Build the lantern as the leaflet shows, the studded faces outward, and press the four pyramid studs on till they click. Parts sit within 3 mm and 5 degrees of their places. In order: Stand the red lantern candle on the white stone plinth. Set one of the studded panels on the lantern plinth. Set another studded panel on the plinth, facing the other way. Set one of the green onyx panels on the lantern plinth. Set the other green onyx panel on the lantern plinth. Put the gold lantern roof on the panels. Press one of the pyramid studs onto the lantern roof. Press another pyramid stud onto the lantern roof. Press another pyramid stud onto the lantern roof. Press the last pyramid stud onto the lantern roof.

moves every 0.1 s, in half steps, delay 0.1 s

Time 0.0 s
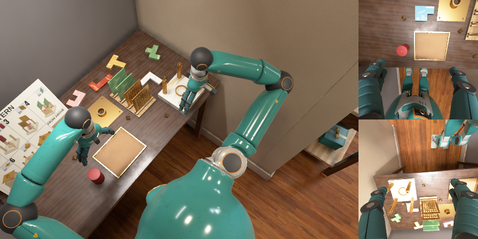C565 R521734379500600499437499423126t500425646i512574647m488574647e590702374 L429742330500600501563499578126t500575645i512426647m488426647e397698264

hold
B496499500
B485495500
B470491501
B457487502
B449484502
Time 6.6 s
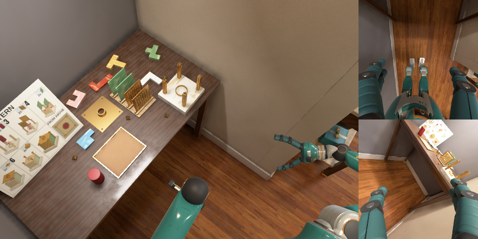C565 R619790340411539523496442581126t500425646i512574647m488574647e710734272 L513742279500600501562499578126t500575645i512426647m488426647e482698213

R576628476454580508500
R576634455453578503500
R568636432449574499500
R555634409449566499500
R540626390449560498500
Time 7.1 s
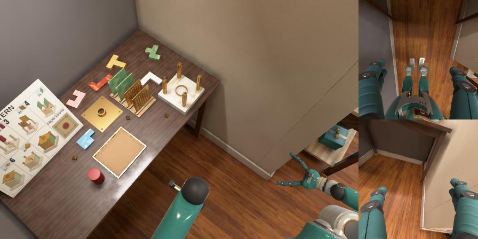C565 R638827326439555557558482579126t500425646i512574647m488574647e707746247 L513742279500600501562499578126t500575645i512426647m488426647e482698213

R525616376448554496500
R511602370449546498500
R498586368451540497500
R486570372453534498500
R479556381458526499500
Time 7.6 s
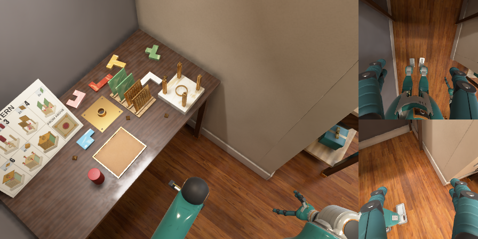C565 R640853291463580546587512548126t500425646i512574647m488574647e700752230 L513742279500600501562499578126t500575645i512426647m488426647e482698213

R474544393464520499500e476516464
R473530408468516500500e476512464
R476520424475512500500e483506474
R482514445481510500500
R485506467487506500500
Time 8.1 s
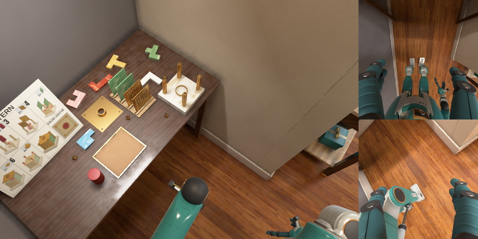C565 R633862268468590529592523530126t500425646i512574647m488574647e694754221 L513742279500600501562499578126t500575645i512426647m488426647e482698213

R493504483
hold
hold
hold
B502499500
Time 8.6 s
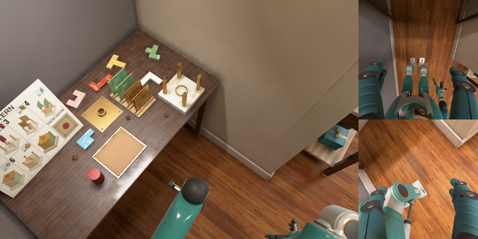C565 R632862265468591526593524529126t500425646i512574647m488574647e693755221 L513742279500600501562499578126t500575645i512426647m488426647e482698213

B507496500
B514491500
B522485500
B530480500
B537477500
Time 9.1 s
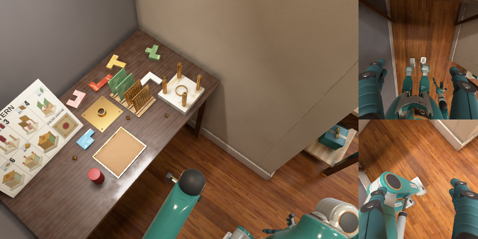C565 R628862276468591526593524529126t500425646i512574647m488574647e690755231 L510742289500600501562499578126t500575645i512426647m488426647e478698223

B542474500
B546470500
B550467501
B554465501
B556464500
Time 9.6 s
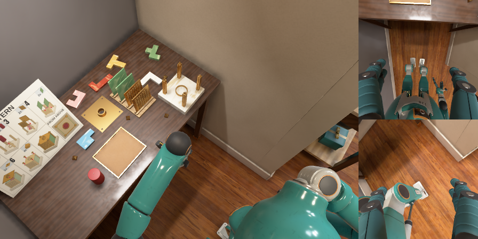C565 R618862305468591526593524529126t500425646i512574647m488574647e680755260 L500742318500600501562499579126t500575645i512426647m488426647e468698252

B557463500
B557463500
B556464500
B554466500
B552467501
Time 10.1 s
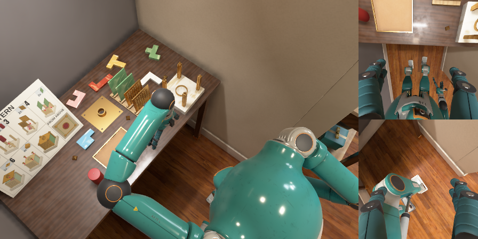C565 R606862340468591526593524529126t500425646i512574647m488574647e668755295 L488742353500600501562499579126t500575645i512426647m488426647e456698287

B547470501
B542473500
B537476500
B531480500
B523485500
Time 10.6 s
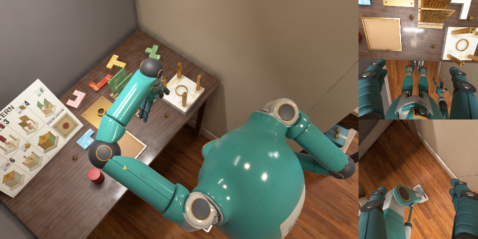C565 R597862365468591526593524529126t500425646i512574647m488574647e659755320 L479742378500600501562499579126t500575645i512426647m488426647e448698311

B516490500
B508495500
hold
hold
L485506480t500496500i500504500m500504500
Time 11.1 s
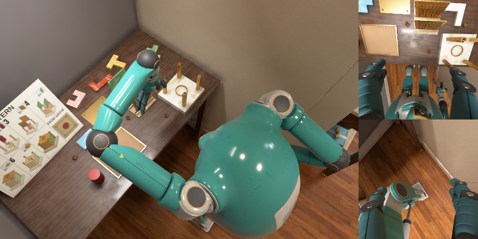C565 R596862369468591526593524529126t500425646i512574647m488574647e658755325 L477742382500600501562499579126t500575645i512426647m488426647e446698316

L465518463t500488500i500512500m500512500
L443528441t500488500i500512500m500512500
L430534419t500490500i500511500m500511500
L423536409498498501500t500493500i500511500m500511500
L421538410t500494500i500511500m500511500
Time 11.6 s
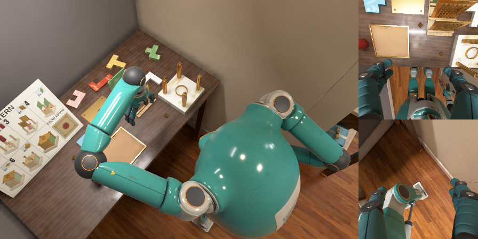C565 R596862369468591526593524529126t500425646i512574647m488574647e658755325 L462750365500600501561500579102t500561646i512442647m488442647e437704296

L421540410t500494500i500511500m500511500e482518392
L419540411t500494500i500510500m500510500
L419538411t500493500i500504500m500504500
L421540410498498501500t500492500i500504500m500504500
L421538410i500500499m500500499
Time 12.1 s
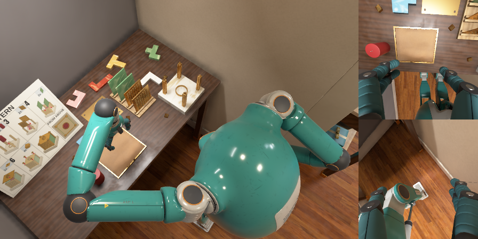C565 R596862369468591526593524529126t500425646i512574647m488574647e658755325 L440761340499600500561501580080t500551646i512454647m488454647e434709267

L421538410t500496500i500507500m500507500
L421538412t500500499i500502500m500502500e524500417
L427538416498498501500t500497499i500501500m500501500e525496433
L443528434t500490499i500507499m500507499
L460520454t500498500i500499500m500499500
